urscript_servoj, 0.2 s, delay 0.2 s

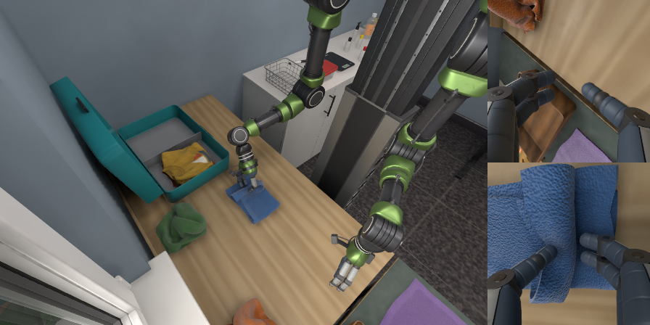R joints 6 -12 93 47 -85 75, 390 -156 36, 9 12 -99, 0 -99 -12, 26, tips 0 -22 146, 12 21 146, -12 21 147. L joints 20 -16 113 4 -101 -1, 420 327 126, 58 13 -80, -75 -30 -59, 30, tips 0 24 145, 12 -23 147, -12 -23 146. Torso joints 752. Base. Camera 803 308 942, -41 -49 -77, -79 61 3
servoj([0.1127, -0.2078, 1.6213, 0.8270, -1.4804, 1.3173]) # right
rq_move(203) # right
set_thumb([0.000, -0.022, 0.146]) # right
set_index([0.012, 0.021, 0.146]) # right
set_middle([-0.012, 0.021, 0.147]) # right
servoj([0.3552, -0.2727, 1.9673, 0.0758, -1.7582, -0.0193]) # left
rq_move(195) # left
set_thumb([0.000, 0.024, 0.145]) # left
set_index([0.012, -0.023, 0.147]) # left
set_middle([-0.012, -0.023, 0.146]) # left
set_torso([0.752])
set_base([0.000, 0.000, 0.0000])

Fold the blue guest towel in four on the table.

servoj([0.1742, -0.2070, 1.6417, 0.7478, -1.5221, 1.2895]) # right
rq_move(204) # right
set_thumb([0.000, -0.021, 0.146]) # right
set_thumb([0.000, 0.024, 0.146]) # left
set_base([0.000, 0.000, -0.0001])
